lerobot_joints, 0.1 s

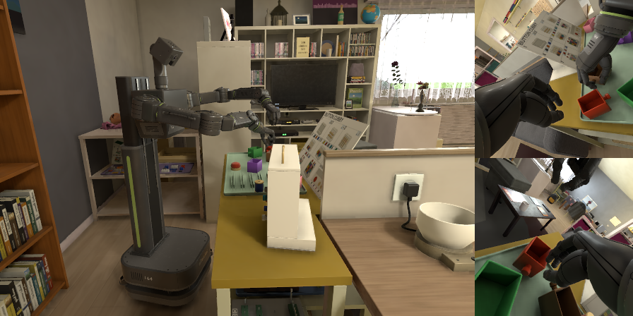R joints 79 4 -89 78 42 -50 50, 576 168 857, 18 14 -97, 76 61 23, 11, tips 12 28 104, 20 51 105, 6 51 105, -8 34 56, -18 33 50. L joints 98 65 -95 93 104 -48 -16, 583 279 952, 11 -9 -99, -76 64 -14, 6, tips 12 -31 104, 20 -48 105, 5 -49 105, -8 -34 55, -18 -33 50. Torso joints 625. Base. Camera 771 -1303 1200, -24 93 -27, 97 24 -2
{"right_j1.pos": 78.7, "right_j2.pos": 3.5, "right_j3.pos": -89.1, "right_j4.pos": 78.4, "right_j5.pos": 42.2, "right_j6.pos": -50.3, "right_j7.pos": 50.3, "right_grip.pos": 13, "right_thumb_x.pos": 12.2, "right_thumb_y.pos": 27.7, "right_thumb_z.pos": 104.3, "right_index_x.pos": 20.3, "right_index_y.pos": 51.2, "right_index_z.pos": 105.2, "right_middle_x.pos": 5.6, "right_middle_y.pos": 50.7, "right_middle_z.pos": 105.4, "right_ring_x.pos": -8.5, "right_ring_y.pos": 33.7, "right_ring_z.pos": 55.7, "right_little_x.pos": -17.9, "right_little_y.pos": 33.2, "right_little_z.pos": 50.1, "left_j1.pos": 97.6, "left_j2.pos": 65.0, "left_j3.pos": -94.5, "left_j4.pos": 93.2, "left_j5.pos": 104.3, "left_j6.pos": -48.4, "left_j7.pos": -16.0, "left_grip.pos": 7, "left_thumb_x.pos": 12.1, "left_thumb_y.pos": -30.5, "left_thumb_z.pos": 104.3, "left_index_x.pos": 20.2, "left_index_y.pos": -48.4, "left_index_z.pos": 105.1, "left_middle_x.pos": 4.9, "left_middle_y.pos": -48.9, "left_middle_z.pos": 105.0, "left_ring_x.pos": -7.9, "left_ring_y.pos": -33.9, "left_ring_z.pos": 55.1, "left_little_x.pos": -17.8, "left_little_y.pos": -33.0, "left_little_z.pos": 50.3, "t1.pos": 624.5, "forward.pos": 0.0, "left.pos": 0.0, "turn_left.pos": 0.0}

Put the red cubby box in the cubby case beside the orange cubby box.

{"right_j1.pos": 79.0, "right_j2.pos": -1.1, "right_j3.pos": -89.2, "right_j4.pos": 73.2, "right_j5.pos": 43.6, "right_j6.pos": -49.2, "right_j7.pos": 48.8, "right_grip.pos": 13, "right_thumb_x.pos": 12.4, "right_thumb_y.pos": 27.7, "right_thumb_z.pos": 104.2, "right_index_x.pos": 20.3, "right_index_y.pos": 51.3, "right_index_z.pos": 105.2, "right_middle_x.pos": 5.6, "right_middle_y.pos": 50.7, "right_middle_z.pos": 105.4, "right_ring_x.pos": -8.5, "right_ring_y.pos": 33.7, "right_ring_z.pos": 55.7, "right_little_x.pos": -17.6, "right_little_y.pos": 33.2, "right_little_z.pos": 49.9, "left_j1.pos": 97.7, "left_j2.pos": 64.9, "left_j3.pos": -94.5, "left_j4.pos": 93.3, "left_j5.pos": 104.3, "left_j6.pos": -48.5, "left_j7.pos": -15.9, "left_grip.pos": 6, "left_thumb_x.pos": 12.1, "left_thumb_y.pos": -30.3, "left_thumb_z.pos": 104.3, "left_index_x.pos": 20.2, "left_index_y.pos": -48.5, "left_index_z.pos": 105.1, "left_middle_x.pos": 4.9, "left_middle_y.pos": -49.0, "left_middle_z.pos": 105.0, "left_ring_x.pos": -7.9, "left_ring_y.pos": -33.9, "left_ring_z.pos": 55.2, "left_little_x.pos": -17.7, "left_little_y.pos": -33.0, "left_little_z.pos": 50.3, "t1.pos": 623.4, "forward.pos": 0.0, "left.pos": 0.2, "turn_left.pos": 0.0}
